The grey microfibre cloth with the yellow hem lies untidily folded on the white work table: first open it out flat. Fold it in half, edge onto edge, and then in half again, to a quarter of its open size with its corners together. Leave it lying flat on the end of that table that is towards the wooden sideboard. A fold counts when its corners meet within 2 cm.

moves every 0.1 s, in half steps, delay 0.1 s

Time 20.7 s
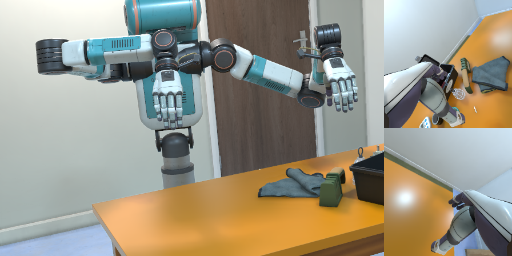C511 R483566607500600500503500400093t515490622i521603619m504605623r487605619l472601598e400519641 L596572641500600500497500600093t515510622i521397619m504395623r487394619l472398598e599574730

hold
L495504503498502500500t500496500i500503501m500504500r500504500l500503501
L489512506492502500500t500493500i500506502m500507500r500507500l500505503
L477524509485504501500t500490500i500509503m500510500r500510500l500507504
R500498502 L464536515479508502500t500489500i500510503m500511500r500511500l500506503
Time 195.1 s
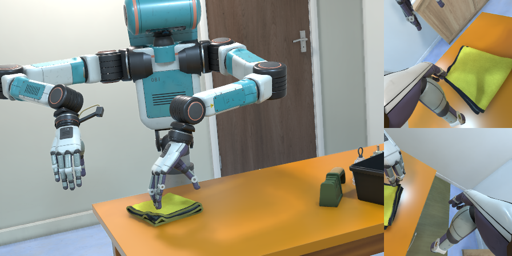C511 R417594590505600500506500400093t515490622i521603619m504605623r488605620l472601599e354535672 L478611587526597498591476533093t515510622i521397619m504395623r488395620l472399599e551551645

L500524500
L498518500
L496510499
L498494500
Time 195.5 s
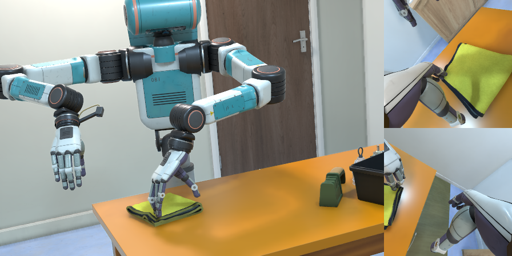C511 R417594590505600500506500400093t515490622i521603619m504605623r488605620l472601599e354535672 L478616587526597498591476533093t515510622i521397619m504395623r488395620l472399599e550553645

L500480498
L503466495
L510456492500500502500
L532454486501502506500e524476503
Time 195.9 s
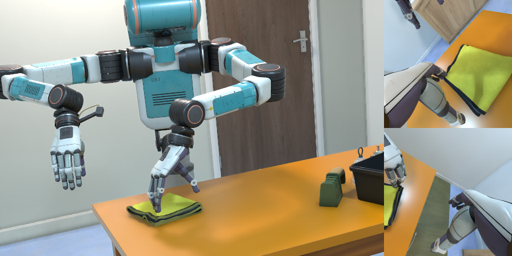C511 R417594590505600500506500400093t515490622i521603619m504605623r488605620l472601599e354535672 L478611586526597498591476533093t515510622i521397619m504395623r488395620l472399599e550552645

L553458481504504509500
L572462473505506513500
L583466467504508517500
L585470468505508515500
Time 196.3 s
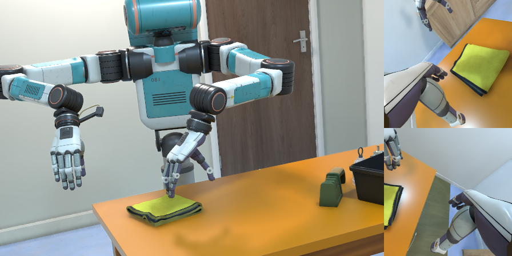C511 R417594590506600500506500400093t515490622i521603619m504605623r488605620l472601599e354535672 L491602581517598500594483529093t515510622i521397619m504395623r488395620l472399599e557548647

L578472470503506515500
L558478478502504511500
L538486486503504507500
L516492493
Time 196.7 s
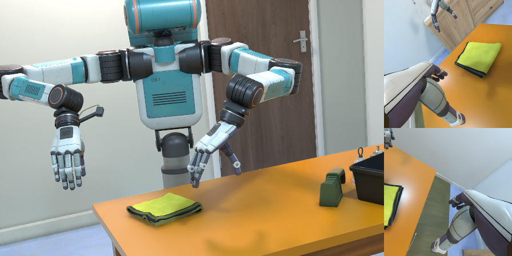C511 R417594590505600500506500400093t515490622i521603619m504605623r488605620l472601599e354535672 L506597575507600501597493524093t515510622i521397619m504395623r488395620l472399599e562549650

L504498499500500500500
hold
hold
hold
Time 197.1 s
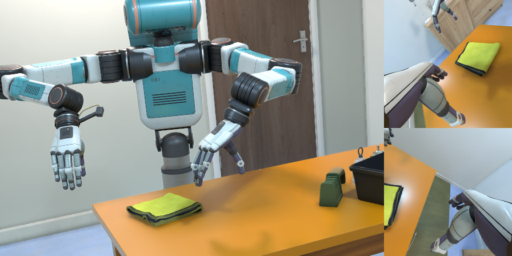C511 R417594590505600500506500400093t515490622i521603619m504605623r488605620l472601599e354535672 L507597575506600502597493524093t515510622i521397619m504395623r488395620l472399599e562549649

hold
hold
hold
hold
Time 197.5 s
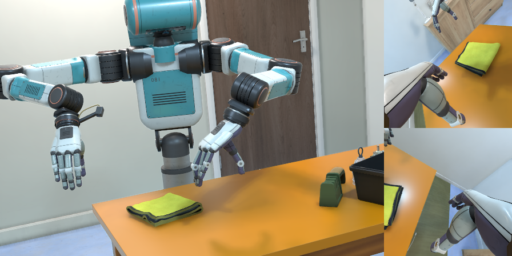C511 R417594590505600500506500400093t515490622i521603619m504605623r488605620l472601599e354535672 L507597575507600502597493524093t515510622i521397619m504395623r488395620l472399599e562549649

hold
hold
hold
hold
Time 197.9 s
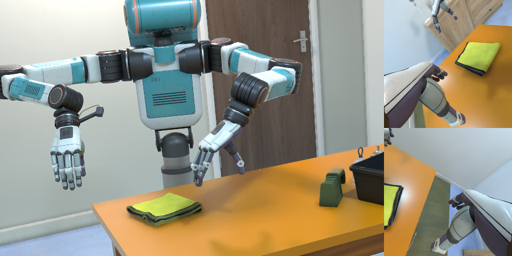C511 R417594590505600500506500400093t515490622i521603619m504605623r488605620l472601599e354535672 L507597575507600502597493524093t515510622i521397619m504395623r488395620l472399599e562549649

done
